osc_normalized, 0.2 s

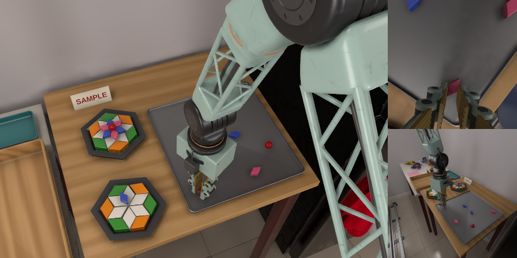R 646 67 34, 0 0 -100, -89 -46 0, 17. Camera 184 319 1026, 53 -25 -81, -38 -92 4

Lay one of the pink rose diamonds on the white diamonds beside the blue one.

[0.000, 0.010, 0.069, 0.000, 0.002, -0.007, 0.82]
